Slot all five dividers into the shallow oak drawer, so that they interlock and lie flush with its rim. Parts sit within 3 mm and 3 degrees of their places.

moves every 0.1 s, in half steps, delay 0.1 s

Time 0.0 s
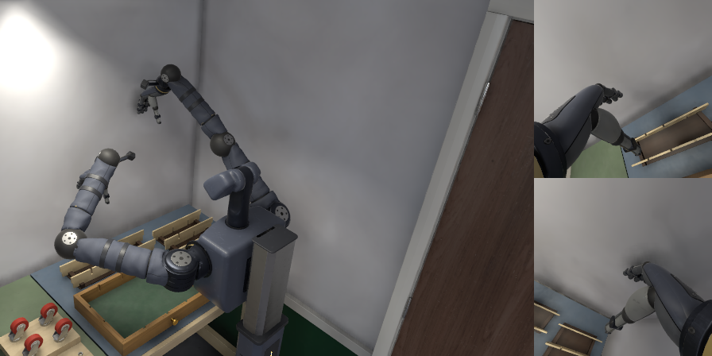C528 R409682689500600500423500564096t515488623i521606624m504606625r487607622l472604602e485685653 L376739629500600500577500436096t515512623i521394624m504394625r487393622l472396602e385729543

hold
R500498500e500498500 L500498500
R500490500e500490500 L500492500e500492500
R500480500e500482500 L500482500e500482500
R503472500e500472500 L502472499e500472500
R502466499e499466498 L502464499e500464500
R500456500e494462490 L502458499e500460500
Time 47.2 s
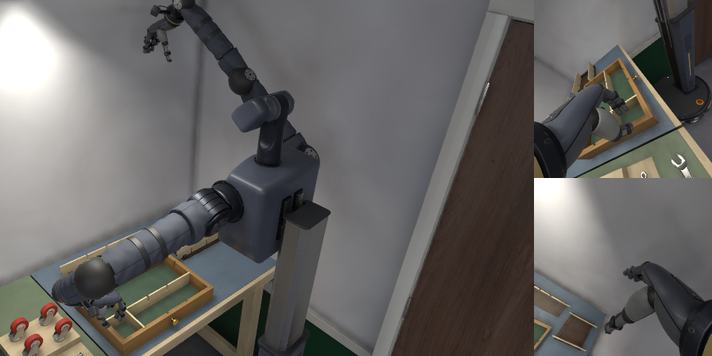C528 R421614668500600500420500560096t515488623i521606624m504606625r487607622l472604602e497618636 L419784524511599505436511424024t515473625i521433625m504435625r491467567l480467562e432685461

L475504563503478500500
L468506585502472499500
L459506600501466502500
L457504610501462502500
L458504614503462500500
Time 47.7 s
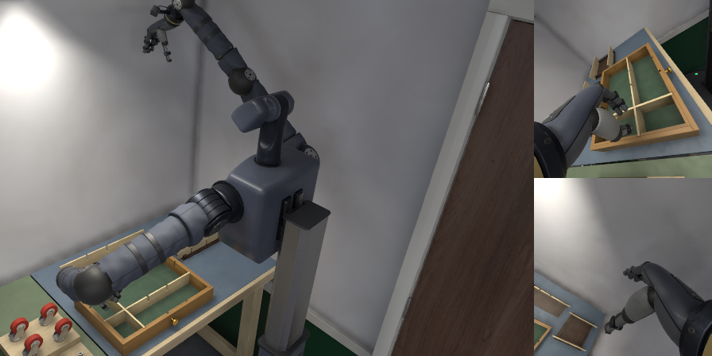C528 R420614668500600500420500560096t515488623i521606624m504606625r487607622l472604602e497618636 L410786545509599509457512410024t515473625i521433625m504435625r491467567l480467562e429695466

L457506616504460502500
L454506615503460503500e473538557
L455506617503460503500e469532566
L455506617503460503500e469528571
L457506616503460503500
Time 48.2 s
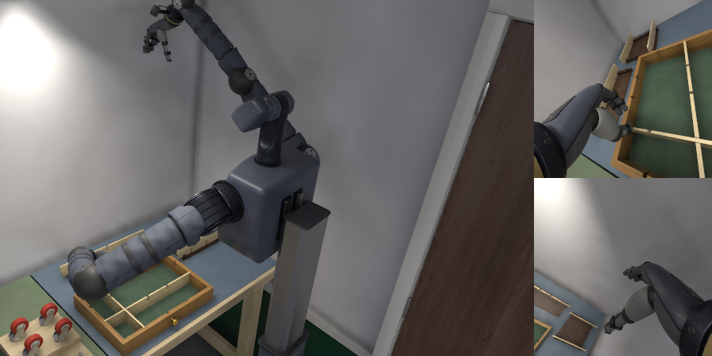C528 R420614668500600500420500560096t515488623i521606624m504606625r487607622l472604602e497618636 L398787577504599513493514401024t515473625i521433625m504435625r491467567l480467562e422707481

L457506616503460503500
L457506616501460504500
L457506616501460504500
L457506613501460504500
L458508604501462504500
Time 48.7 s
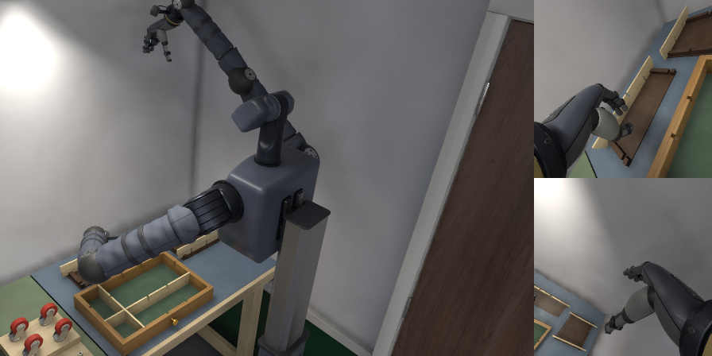C528 R420614668500600500420500560096t515488623i521606624m504606625r487607622l472604602e497618636 L386789609497599515529516405024t515473625i521433625m504435625r491467567l480467562e416715505

L463508589501468504500
L472506571500474503500
L479504549500480503500
L486504530500486503500
L493504514
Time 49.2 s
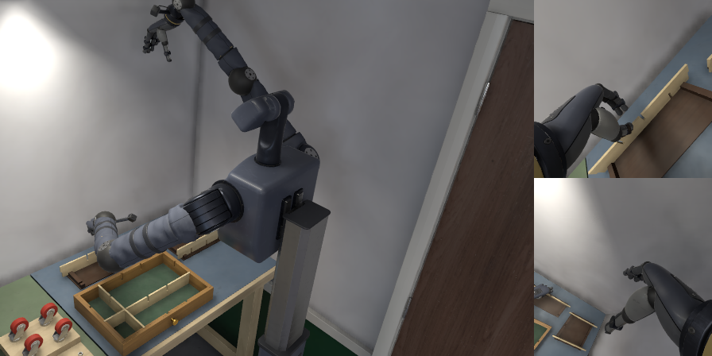C528 R420614669500600500420500560096t515488623i521606624m504606625r487607622l472604602e497618636 L378790630492599515550517415024t515473625i521433625m504435625r491467567l480467562e421725528

hold
hold
hold
hold
L500510500
L502520499
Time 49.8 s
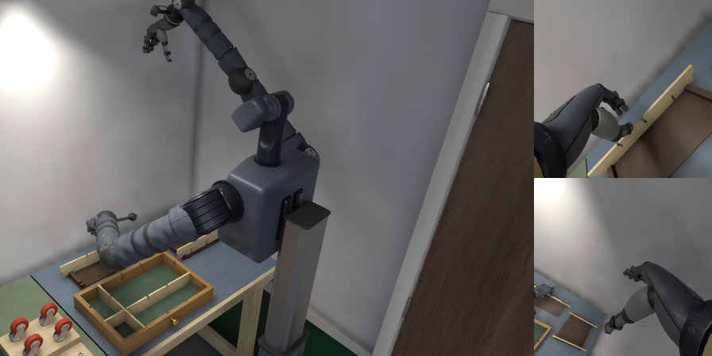C528 R420614668500600500420500560096t515488623i521606624m504606625r487607622l472604602e497618636 L377790631491599515552517416024t515473625i521433625m504435625r491467567l480467562e422726531

L502532499
L500538497
L502536499
L500532500
L500528500
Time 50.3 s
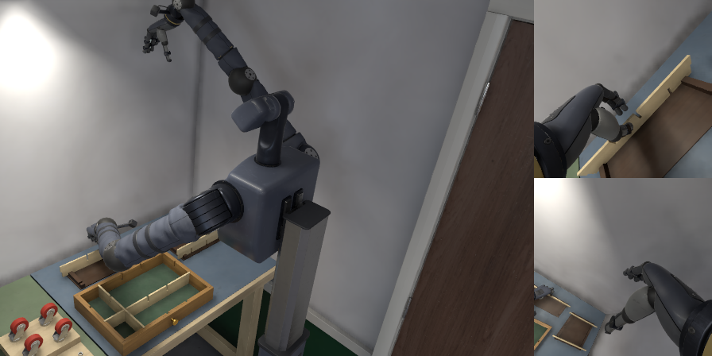C528 R420614668500600500420500560096t515488623i521606624m504606625r487607622l472604602e497618636 L377798630491599514552517416024t515473625i521433625m504435625r491467567l480467562e424728533

L500526500
L500522500
L500518500
L499510498
hold
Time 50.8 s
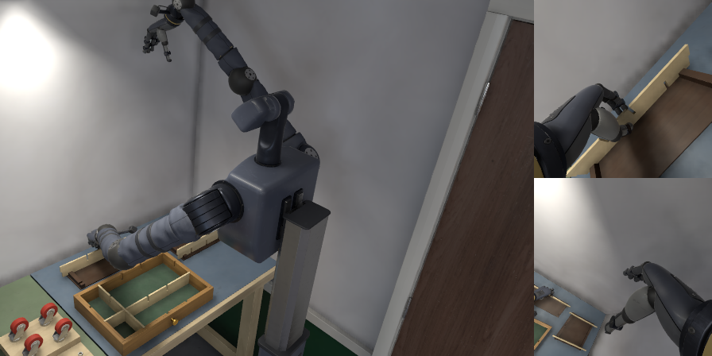C528 R420614668500600500420500560096t515488623i521606624m504606625r487607622l472604602e497618636 L377805630491599514552517416024t515473625i521433625m504435625r491467567l480467562e426729537

L500500500
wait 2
Lt500485498i501505500m500507499
hold
Lt501485498i501505500m500508499
Li500506500m500508498
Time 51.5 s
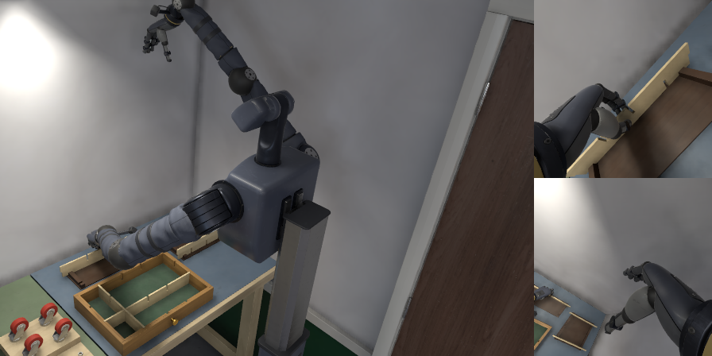C528 R420614668500600500420500560096t515488623i521606624m504606625r487607622l472604602e497618636 L377805630491599514552517416009t515462623i522437625m504440624r491467567l480467562e426729537

Lt501493499m500508498
Lt501490498m500509497
Lt501486496i499506499m500510496
Lt501483494i499507499m501511494
Lt501482493
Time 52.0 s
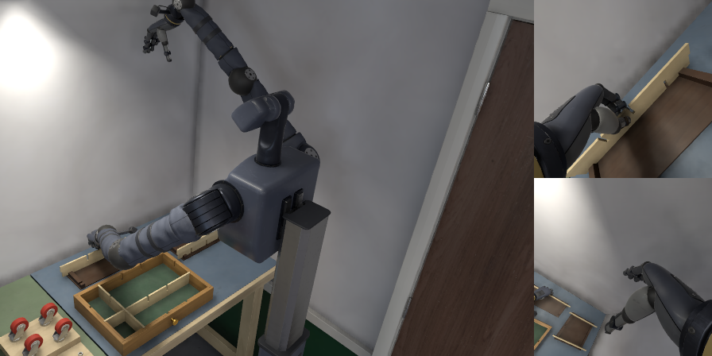C528 R421614668500600500420500560096t515488623i521606624m504606625r487607622l472604602e497618636 L377805630491599515552517416001t516458624i522439626m503445625r491467567l480467562e426729537

Lt500483492
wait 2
L500492500
L500480500
L500468500
L500460500e484488482
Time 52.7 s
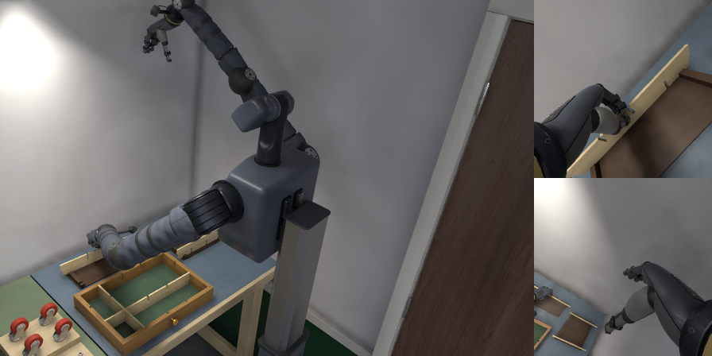C528 R420614669500600500420500560096t515488623i521606624m504606625r487607622l472604602e497618636 L377804630491599514552517416000t516458624i521440627m504445624r491467567l480467562e425729536

L501446502e481484477
Re503500503 L500434500e479482476
L500426500e479480476
Re503500503 L500424500e479476478
L501428502
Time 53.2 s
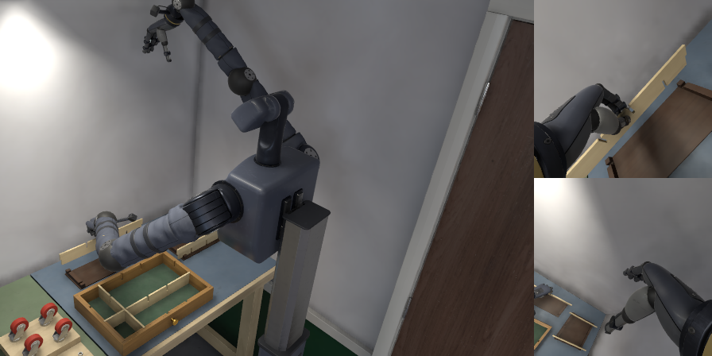C528 R420614668500600500420500560096t515488623i521606624m504606625r487607622l472604602e497618635 L377788630491599514552517416000t516458624i521439627m504446624r491467567l480467562e421725530

L501436502
L501452502
L500466500
L500484497
hold
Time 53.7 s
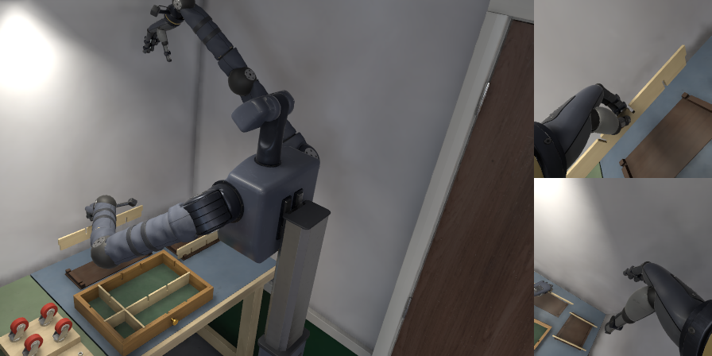C528 R420614668500600500420500560096t515488623i521606624m504606625r487607622l472604602e497618636 L377773630491599514552517416000t516458624i521439627m504446624r491467567l480467562e417720526

L500500500
hold
hold
hold
B500500495
B500500483
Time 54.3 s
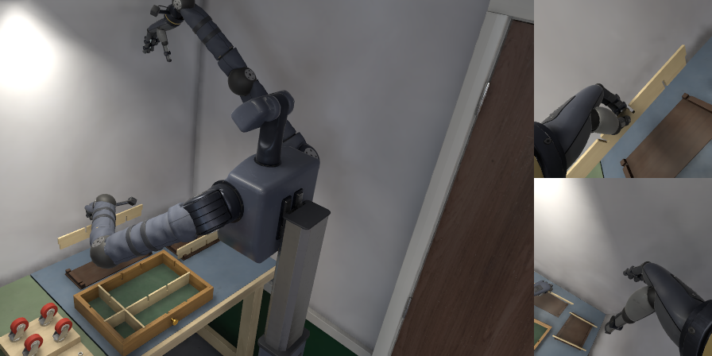C528 R420614668500600500420500560096t515488623i521606624m504606625r487607622l472604602e497618636 L377773630491599514552517416000t516458624i521439627m504446624r491467567l480467562e417720526

L503498503 B500500465
R505500506e509498513 B500500449
R509500511e511496517 L506498508 B500500439
Re508498509 B500500437
B500500441
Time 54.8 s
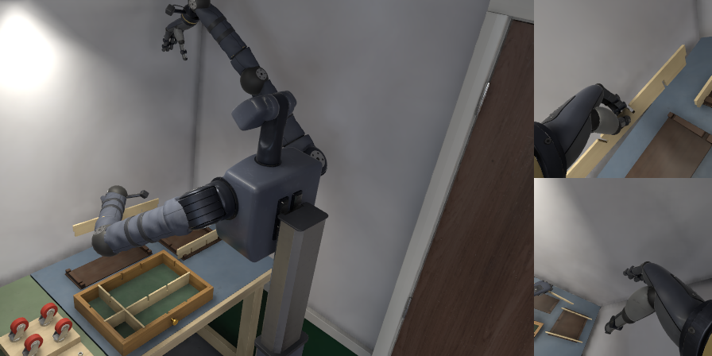C528 R437614683500600500429500571096t515488623i521606624m504606625r487607622l472604602e510618642 L389773651493599516539517410000t516458624i521439627m504446624r491467567l480467562e414720543

R500498494e500500500 B500500452
Re499500498 B500500468
R492498491 L495500494 B500500486
R491500492e487504488 L493500495
hold
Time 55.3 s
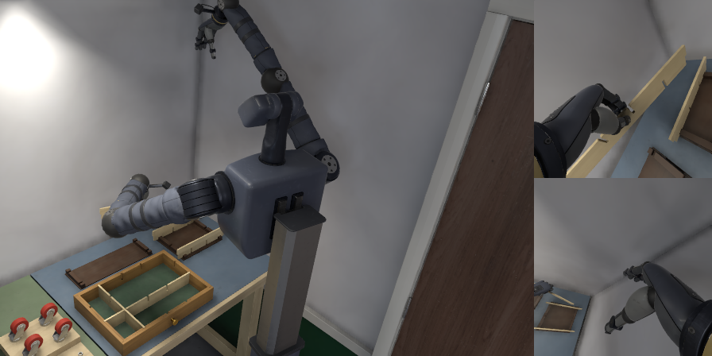C528 R459614697499600500441500581096t515488623i521606624m504606625r487607622l472604602e523618644 L406773673495599516525517405000t516458624i521439627m504446624r491467567l480467562e413720562

hold
hold
hold
hold
hold
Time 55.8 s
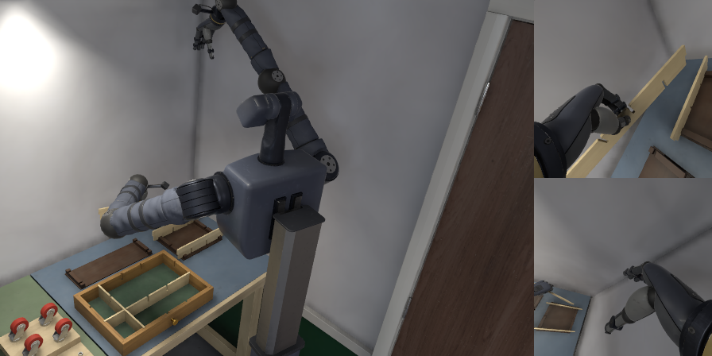C528 R457614696500600500441500581096t515488623i521606624m504606625r487607622l472604602e522618643 L405773672495599516525517405000t516458624i521439627m504446624r491467567l480467562e413720561

hold
L502502487500506500500
L505504475500514500500
L508508457500524500500
L512510440499534498500
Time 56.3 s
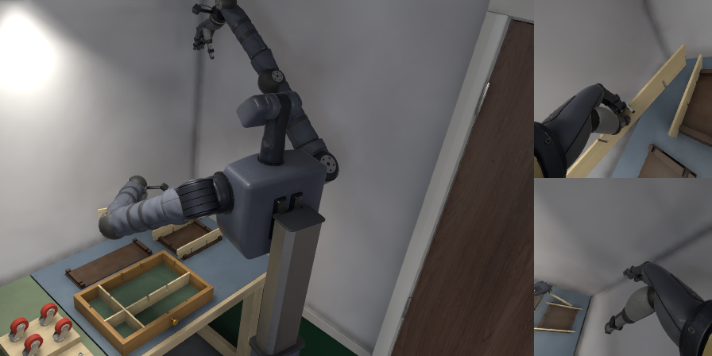C528 R457614696500600500441500581096t515488623i521606624m504606625r487607622l472604602e522618643 L406773670496599517521517404000t517458624i521439627m504446624r491467567l480467562e412720559

L515514419499544498500
L516516405497552500500
L517518399497558500500
L519518402496560498500
L519516408496564498500
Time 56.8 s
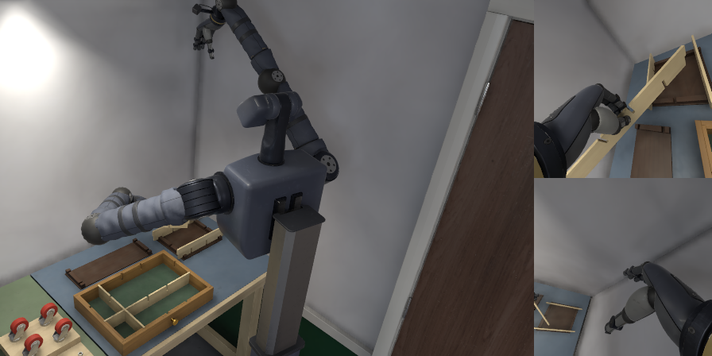C528 R457614696500600500441500581096t515488623i521606624m504606625r487607622l472604602e522618643 L410777648503599515479515403000t517458624i521439627m504446624r491467567l480467562e405713542

L518512414499568498500
L516508423499570498500
L514506433499572498500
L512504443499572498500e497498521
Re501500502 L511502451497570500500e498494531
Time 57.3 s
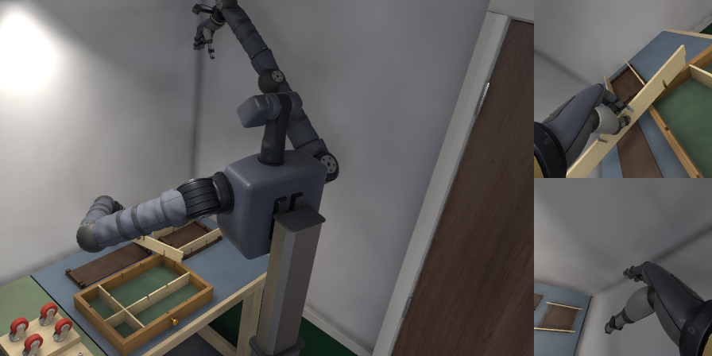C528 R458614696500600500441500581096t515488623i521606624m504606625r487607622l472604602e522618643 L414781626510599509427514433000t517458624i521439627m504446624r491467567l480467562e405713534

L511502454498570501500e499496535
Re503500503 L511502454498570501500e499498535
L511500454497570500500e499498535
Re495502494 L511500451497572500500e499498533
L509502453498572501500e501496528
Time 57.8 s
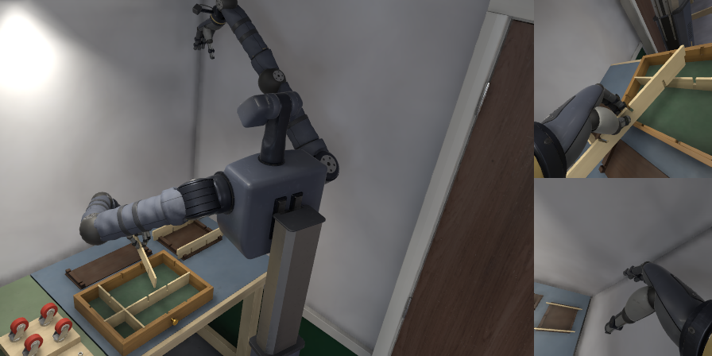C528 R458614697500600500441500581096t515488623i521606624m504606625r487607622l472604602e521618642 L417781612513599501401513491000t517458624i521439627m504446624r491467567l480467562e404712542

L511502454498570501500e501496523
L512502456498568501500e500496518
L511504457498564501500
L509510461498558501500
L509514464498552501500
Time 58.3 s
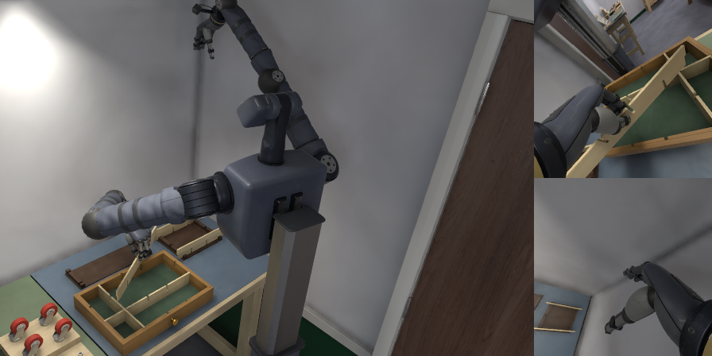C528 R458614696500600500441500581096t515488623i521606624m504606625r487607622l472604602e522618643 L420782600510599493416512552000t517458624i521439627m504446624r491467567l480467562e404711547

L507514468500546503500
L507514471501542502500
L505512478500532500500
L505508485498522501500
L505504493498512501500
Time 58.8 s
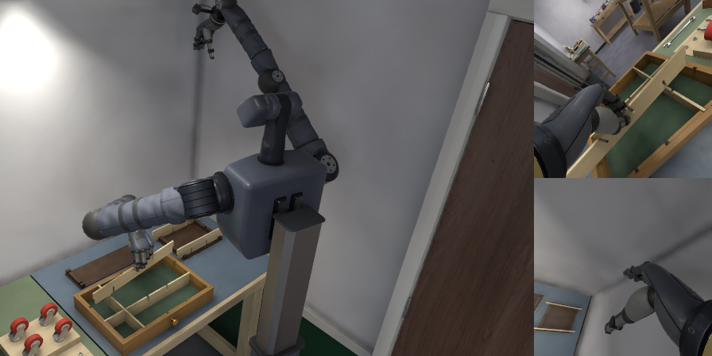C528 R457614696500600500441500581096t515488623i521606624m504606625r487607622l472604602e522618643 L421786591505599491444511582000t517458624i521439627m504446624r491467567l480467562e405712547

hold
hold
hold
hold
L499504498497502500500
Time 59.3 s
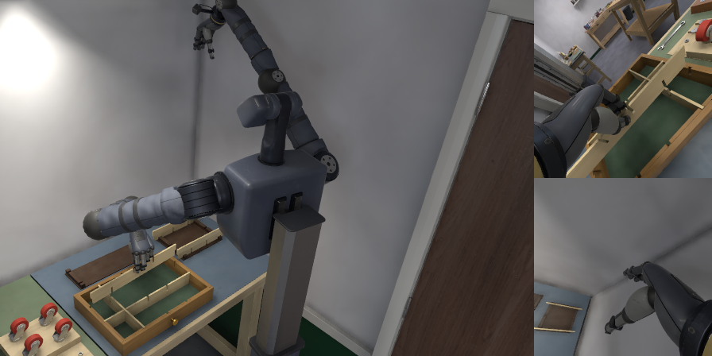C528 R457614696500600500441500581096t515488623i521606624m504606625r487607622l472604602e522618643 L422787590504599490448511585000t517458624i521439627m504446624r491467567l480467562e405712548

L497512500493504498500
L498516501493504498500
L497516500494504500500
L499514498
L500512500
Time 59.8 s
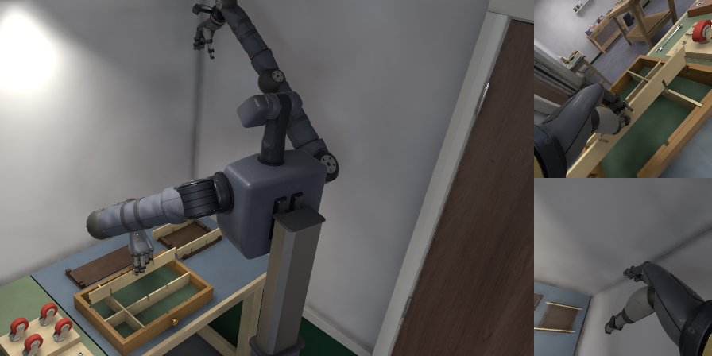C528 R457614696500600500441500581096t515488623i521606624m504606625r487607622l472604602e522618643 L421790590505599485451515586000t517458624i521439627m504446624r491467567l480467562e406714551

L500510500
L500506500
L501506502
L501508502
L500508500
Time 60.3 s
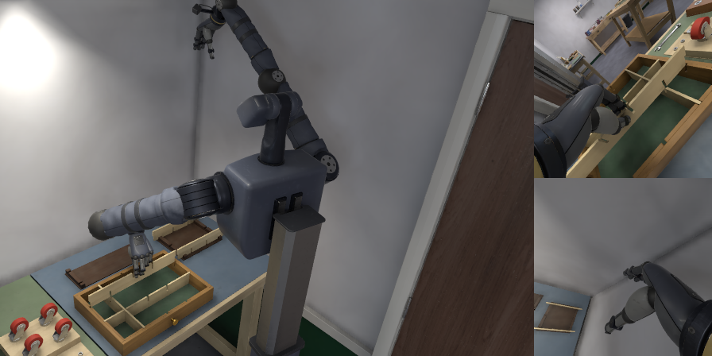C528 R457614696500600500441500581096t515488623i521606624m504606625r487607622l472604602e522618643 L421793590505599485451515586000t517458624i521439627m504446624r491467567l480467562e407715552

L500508500
hold
hold
hold
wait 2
L500506497
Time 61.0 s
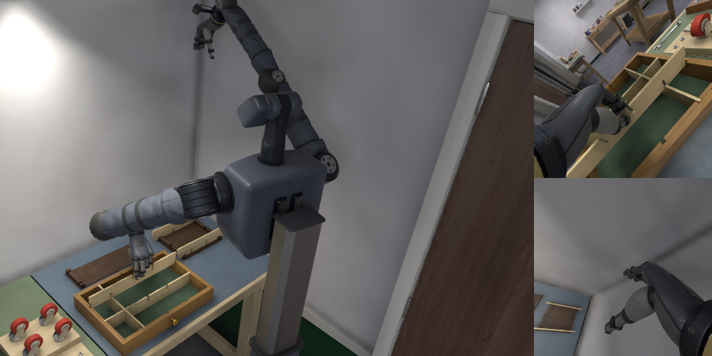C528 R457614696500600500441500581096t515488623i521606624m504606625r487607622l472604602e522618643 L421794590505599485451515586000t517458624i521439627m504446624r491467567l480467562e408716552

L500514497500502500500
L502518499
L502518499
L503514500
L503508500
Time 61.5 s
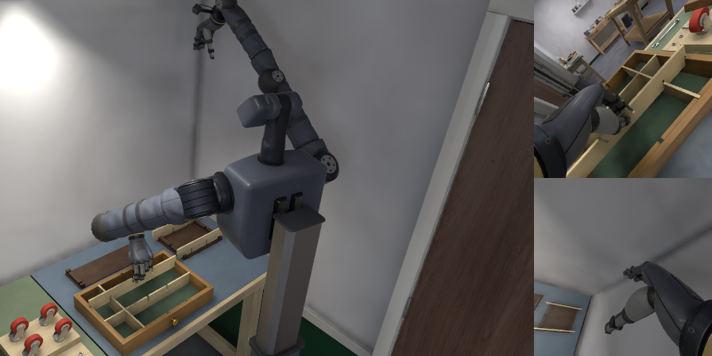C528 R457614696500600500441500581096t515488623i521606624m504606625r487607622l472604602e522618643 L421798590505599485452516586000t517458624i521439627m504446624r491467567l480467562e409718553

L500504500
L498502501
L497502500
L497502497
L502502499
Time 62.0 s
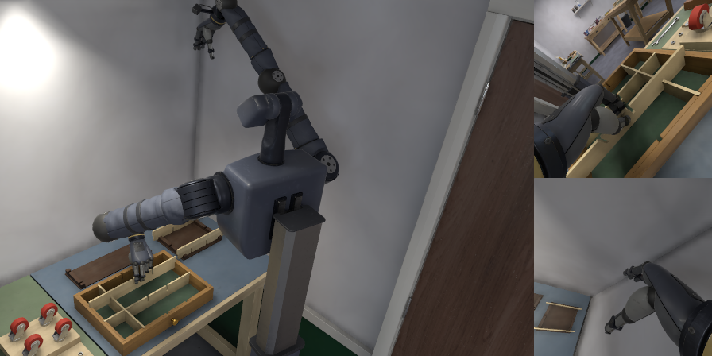C528 R457614696500600500441500581096t515488623i521606624m504606625r487607622l472604602e522618643 L421800590505599485452515586000t516458624i521439627m504446624r491467567l480467562e409718554

L503502500
L500502500
L497502497
L499502498
hold
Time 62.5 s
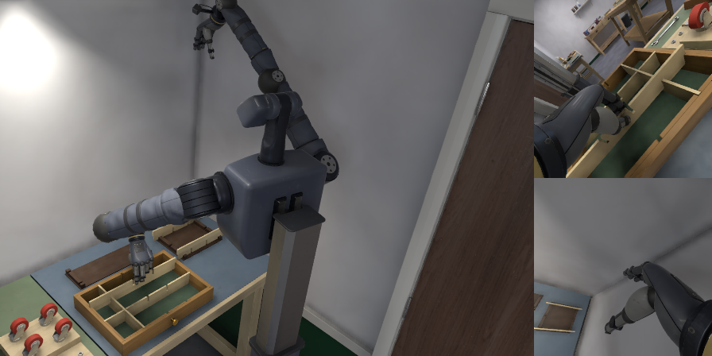C528 R457614696500600500441500581096t515488623i521606624m504606625r487607622l472604602e522618643 L421800590505599485452515586000t516458624i521439627m504446624r491467567l480467562e410719554

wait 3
L500500500
L501498502
hold
L501498502
L503500500502500499500
Le496494501
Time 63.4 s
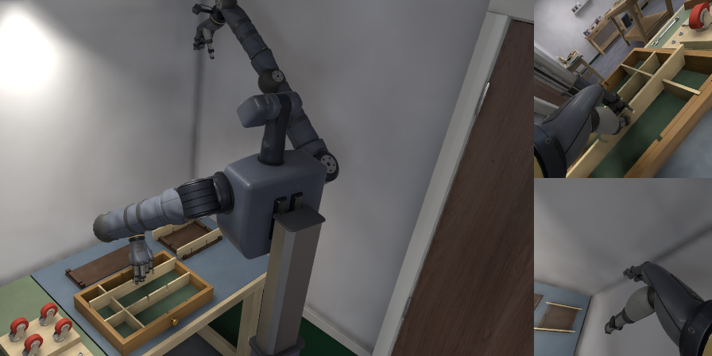C528 R457614696500600500441500581096t515488623i521606624m504606625r487607622l472604602e522618643 L421800590504599485452516586000t517458624i521439627m504446624r491467567l480467562e410719554

Re500500500 L500502500502500499500
hold
L500500497
L499500496
hold
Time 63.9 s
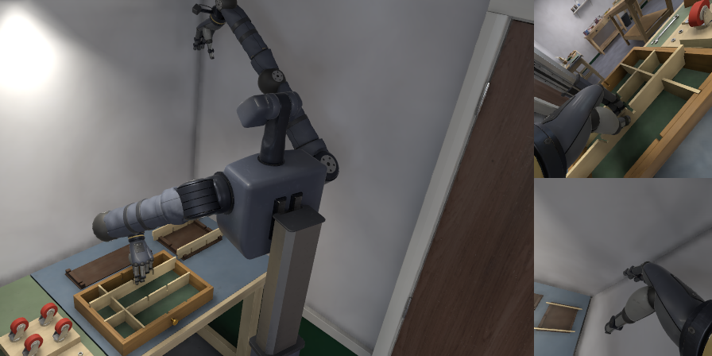C528 R457614696500600500441500581096t515488623i521606624m504606625r487607622l472604602e522618643 L421801590505599486452515586000t517458624i521439627m504446624r491467567l480467562e409718554

hold
hold
hold
L500498500
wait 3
L499500498
hold
L497498497
L499498496
L497500497
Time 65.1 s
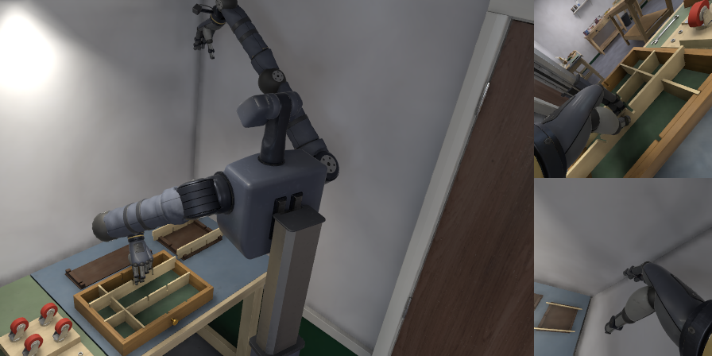C528 R458614696500600500441500581096t515488623i521606624m504606625r487607622l472604602e522618643 L421800590505599486452515586000t516458624i521439627m504446624r491467567l480467562e409718554

L496500498498500501500
L499500498
L500502497
L502502499
L501500502
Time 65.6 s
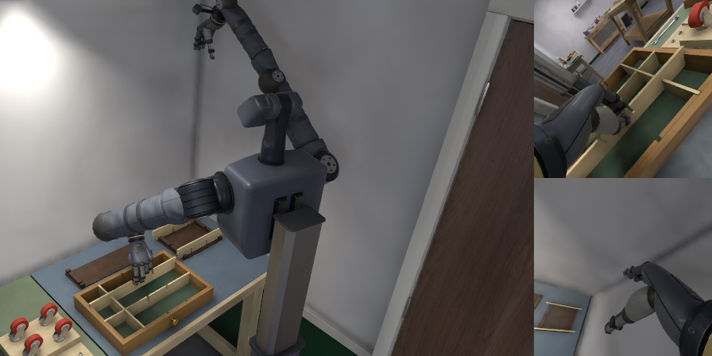C528 R458614696500600500441500581096t515488623i521606624m504606625r487607622l472604602e522618643 L421801590505599485452515586000t516458624i521439627m504446624r491467567l480467562e409718554

hold
hold
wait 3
L499500498
L497498497500500503500
L499498496
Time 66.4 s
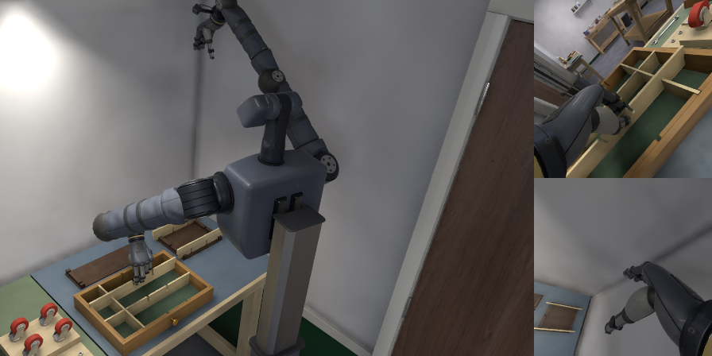C528 R457614696500600500441500581096t515488623i521606624m504606625r487607622l472604602e522618643 L421801590505599485452515586000t516458624i521439627m504446624r491467567l480467562e409718554

hold
L497500497
L496502498
L497502497498500501500
L502502496
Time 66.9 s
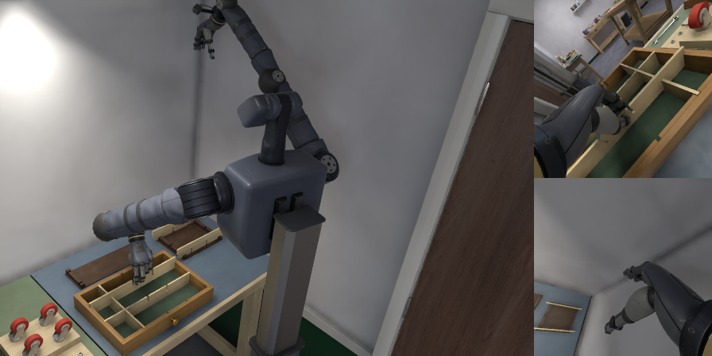C528 R458614696500600500441500581096t515488623i521606624m504606625r487607622l472604602e522618643 L421801590504599485452515586000t516458624i521439627m504446624r491467567l480467562e409718554

L502502499
L501500502
hold
hold
L501500502
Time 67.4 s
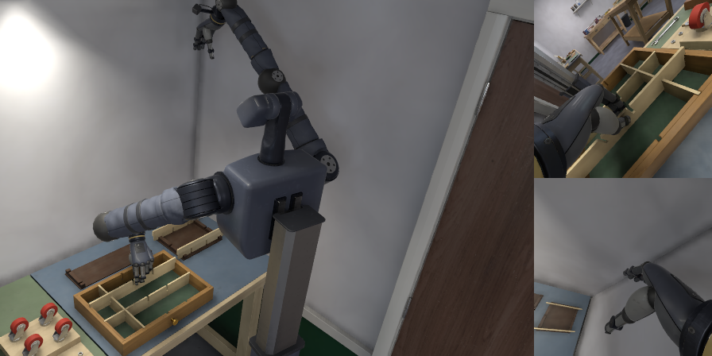C528 R457614696500600500441500581096t515488623i521606624m504606625r487607622l472604602e522618643 L421801590503599485451515586000t516458624i521439627m504446624r491467567l480467562e410718554

hold
hold
hold
L500504500498500501500
L500508500
L501510502498500501500
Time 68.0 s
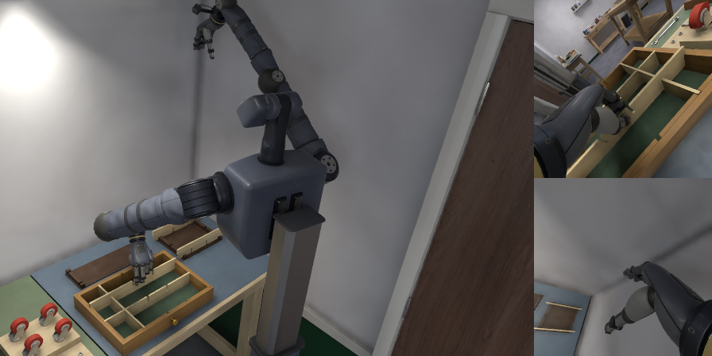C528 R457614696500600500441500581096t515488623i521606624m504606625r487607622l472604602e522618643 L421802590503599484451515586000t517458624i521439627m504446624r491467567l480467562e410719555

L501510502
L500510500
L499510498
L499510498
L500510500
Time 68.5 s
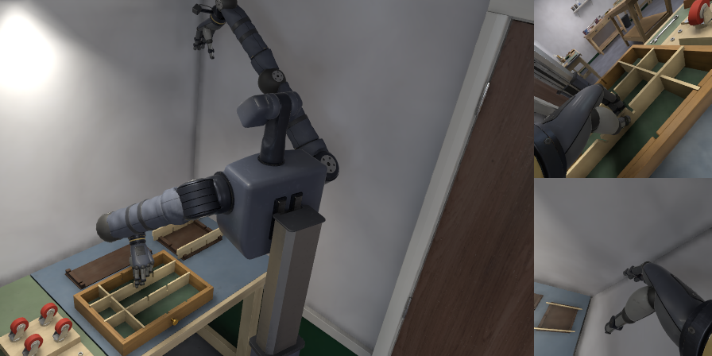C528 R457614696500600500441500581096t515488623i521606624m504606625r487607622l472604602e522618643 L421805590502599484451516586000t517458624i521439627m504446624r491467567l480467562e411720556

hold
hold
hold
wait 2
Lt500511500i500494500m500494499
Lt501510500m501494500
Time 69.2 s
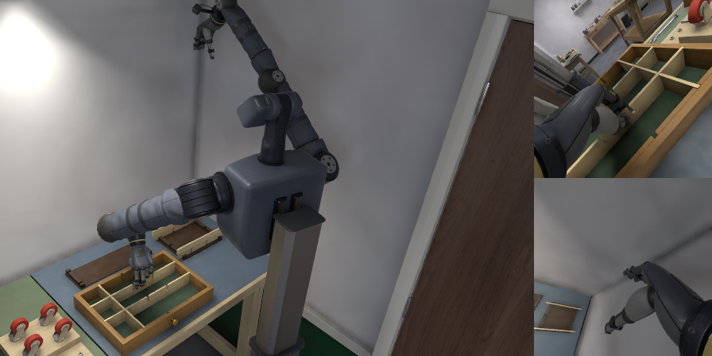C528 R457614696500600500441500581096t515488623i521606624m504606625r487607622l472604602e522618643 L421806590502599484451515586001t517458624i521439627m504446624r491467567l480467562e412721557

Lt502510500m501494500
L500502500t500513500i500497500m500493500
Lt498507501i500499499m499494501
L503500500t497503501m499496502
Lm499499502
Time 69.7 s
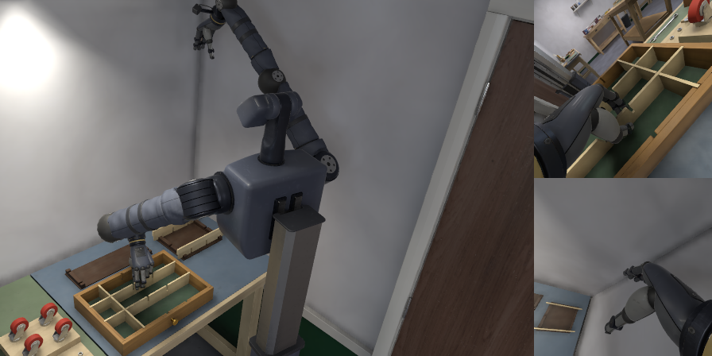C528 R457614696500600500441500581096t515488623i521606624m504606625r487607622l472604602e522618643 L421806590502599484451515586025t516474624i521433626m504435624r491467567l480467562e412721557

hold
Lm500501500
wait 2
L500486500
L500470500500498500500
L504452507500490500500
